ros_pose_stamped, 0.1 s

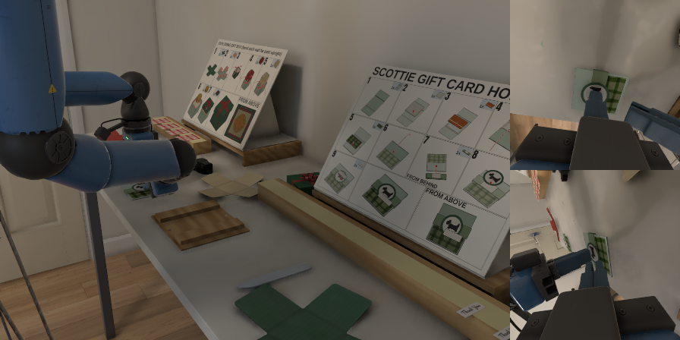R 467 -92 42, 52 68 -52, -31 -41 -86, 5. L 508 -42 30, 0 0 -100, -61 -79 0, 0. Base. Camera -389 -702 452, 87 35 -35, 37 -93 -1
right_pose: {position: {x: 0.4668, y: -0.0918, z: 0.0421}, orientation: {x: -0.825, y: 0.278, z: -0.159, w: 0.466}}
right_gripper: {position: 0.0047}
left_pose: {position: {x: 0.5084, y: -0.0416, z: 0.0302}, orientation: {x: 0.947, y: -0.321, z: -0.001, w: 0.001}}
left_gripper: {position: 0.0000}
base: {forward: 0.0000, left: 0.0000, turn_left: 0.000}

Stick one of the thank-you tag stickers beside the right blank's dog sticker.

right_pose: {position: {x: 0.4668, y: -0.0919, z: 0.0426}, orientation: {x: -0.825, y: 0.278, z: -0.159, w: 0.466}}
right_gripper: {position: 0.0073}
left_pose: {position: {x: 0.5038, y: -0.0459, z: 0.0276}, orientation: {x: 0.947, y: -0.321, z: -0.002, w: 0.001}}
